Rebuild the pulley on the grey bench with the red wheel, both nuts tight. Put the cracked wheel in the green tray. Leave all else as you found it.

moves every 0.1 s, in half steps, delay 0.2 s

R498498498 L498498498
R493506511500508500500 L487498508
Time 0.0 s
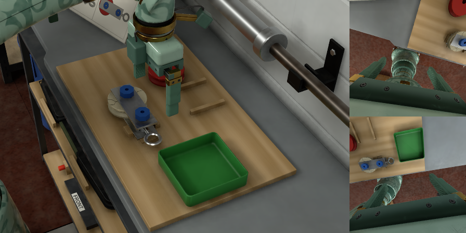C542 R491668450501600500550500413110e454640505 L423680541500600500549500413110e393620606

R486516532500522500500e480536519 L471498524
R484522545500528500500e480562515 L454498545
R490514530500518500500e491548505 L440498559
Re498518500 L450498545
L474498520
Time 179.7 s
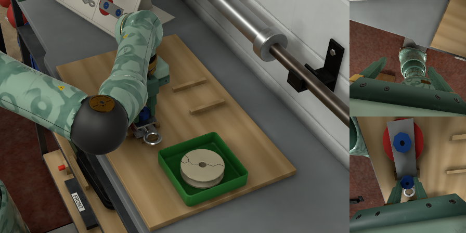C542 R480716484499600498583502555036e468654414 L402680562500600500549500413110e365621625

hold
R500490500
R498466498502500500500
R497442490502500500540
R502426469502500498540
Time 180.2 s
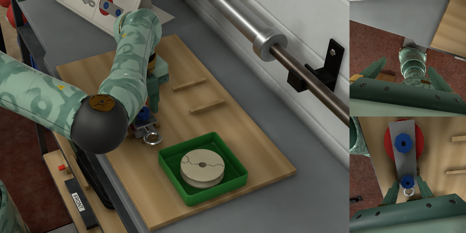C542 R480713484499600498583502556048e468653413 L402680562500600500549500413110e365621625

R504428443502500498540
R507442420500500500520
R507456406500500500500
R508464400
R507466406500500498500
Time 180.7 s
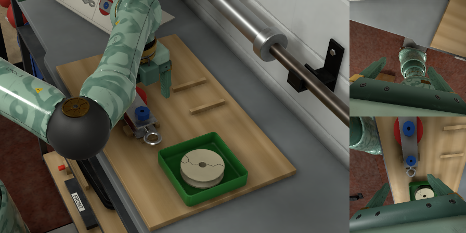C542 R482697471500600499583500556101e463646403 L402680562500600500549500413110e365621625

R506474428
R503482451
R501490476
hold
hold
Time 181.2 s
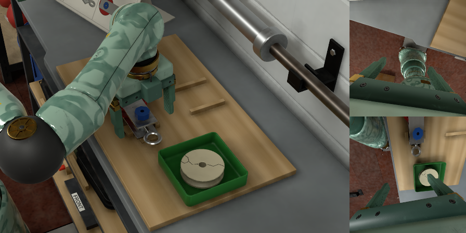C542 R483691452501600500583499556101e449642388 L402680562500600500549500413110e365621625

hold
hold
hold
hold
hold
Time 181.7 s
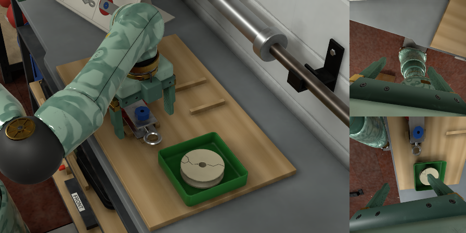C542 R483690452501600500583499556101e448642388 L402680562500600500549500413110e365621625

hold
hold
hold
hold
hold
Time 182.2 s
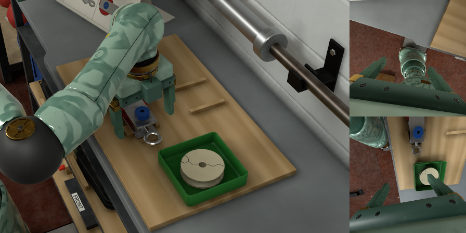C542 R483690452501600500583499556101e448642388 L402680562500600500549500413110e365621625

done
